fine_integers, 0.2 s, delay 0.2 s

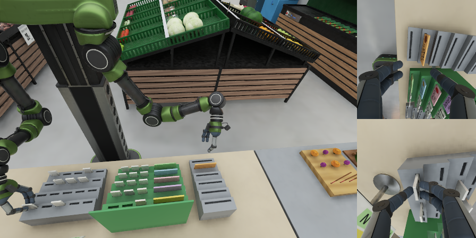R 484 -122 952, 16 26 -95, -99 2 -16, 10, tips 0 -14 145, 12 14 146, -12 13 146. L 279 681 1017, 17 -17 -97, 99 5 17, 56, tips 0 37 145, 12 -36 147, -12 -35 146. Base. Camera 763 442 1730, -68 11 -72, 10 99 5
48435,-12186,95169,-20043,20115,1086,1044,0,-1385,14542,1151,1390,14622,-1152,1348,14616,27866,68097,101735,20167,20804,-41,5563,0,3702,14523,1152,-3596,14677,-1152,-3545,14627,0,0,0

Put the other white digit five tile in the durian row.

48420,-12205,94728,-20037,20114,1076,18,0,-606,14548,1152,788,14629,-1151,749,14624,27875,68084,101743,20165,20802,-44,5600,0,3729,14526,1151,-3606,14670,-1152,-3556,14625,3,-2,-2
